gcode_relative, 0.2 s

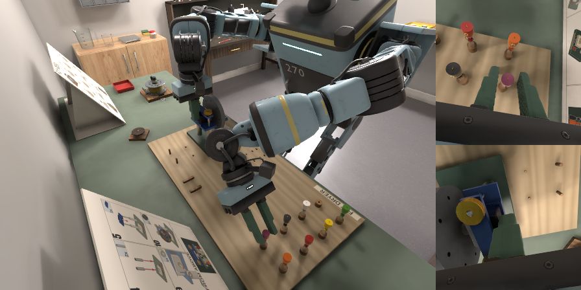R 587 -37 135, 1 0 -100, 100 1 1, 0. L 649 367 73, -1 71 -70, 100 0 0, 26. Base. Camera 856 522 522, -41 -65 -64, -83 55 -3

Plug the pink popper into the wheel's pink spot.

T2 G91 G1 X-0.4 Y0.0 Z0.0 A-0.2 B0.0 C0.0 S0.4
